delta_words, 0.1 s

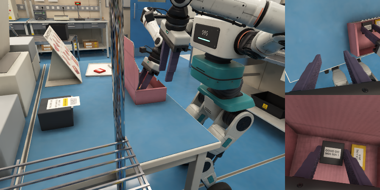R -10 409 866, -43 89 -14, -31 0 95, 55. L 90 229 643, -7 97 25, -27 -26 93, 56. Base. Camera 431, 1 45 89, 100 -3 0

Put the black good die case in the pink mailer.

R right 0 open 15 L right 0 B500500500
